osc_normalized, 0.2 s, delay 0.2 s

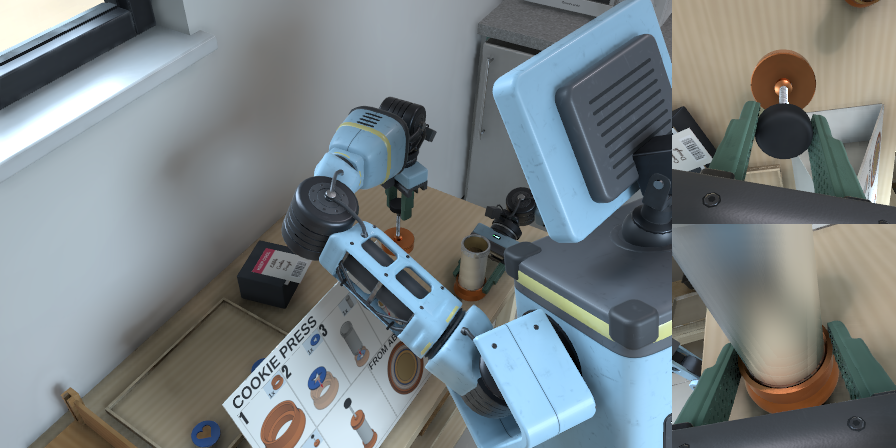R 448 -8 27, -36 84 -39, 92 40 1, 64. L 520 140 247, 0 0 -100, -99 -14 0, 37. Base. Camera -350 642 1130, 68 -28 -68, -43 -90 -5

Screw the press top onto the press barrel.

[0.000, 0.000, 0.000, 0.000, 0.000, 0.000, 0.01, -0.021, -0.283, 0.036, -0.001, -0.006, -0.177, 1.00, 0.000, 0.000, 0.000]
